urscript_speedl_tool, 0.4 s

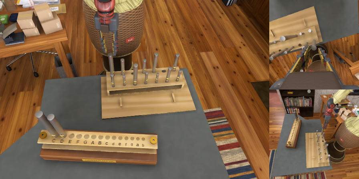R -103 622 683, 0 100 0, -99 0 12, 35. Camera 860, 2 81 59, 100 -2 0

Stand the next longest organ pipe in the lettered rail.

speedl(in_tool([-0.001, -0.001, 0.057, 0.00, 0.00, 0.00]), a=5)
rq_move(187)
